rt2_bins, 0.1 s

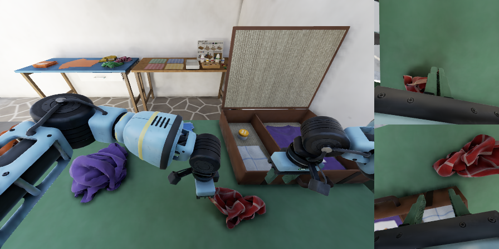R 362 -304 962, -1 1 -100, -1 100 1, 50. L 347 -47 923, 0 -1 -100, 100 6 0, 3. Base. Head 0 41. Camera 169 0 1377, 75 0 -66, 0 -100 0

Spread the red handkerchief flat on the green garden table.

0 128 128 128 128 128 128 139 131 132 145 128 124 132 242 128 128 128 128 128
